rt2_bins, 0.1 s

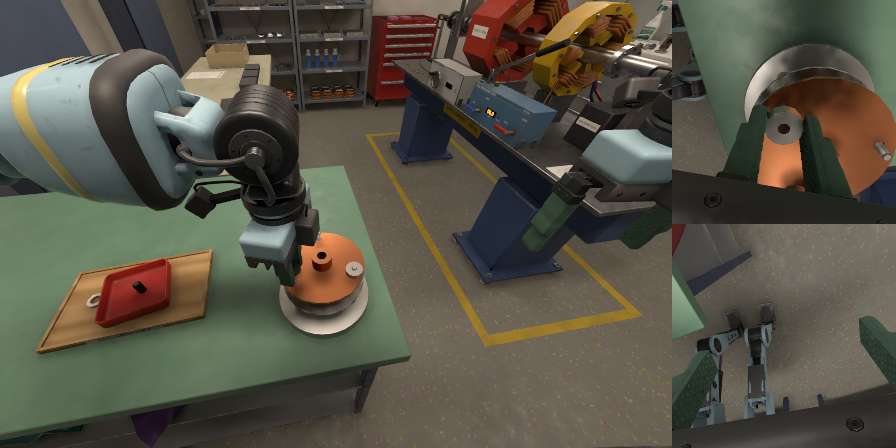R 376 -300 232, 0 0 -100, 0 -100 0, 110. L 410 57 138, 0 -1 -100, 98 -22 0, 26. Base. Camera 188 -3 450, 71 -2 -70, -3 -100 0

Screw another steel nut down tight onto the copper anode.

0 128 128 128 128 128 128 0 128 128 125 128 128 128 254 128 128 128
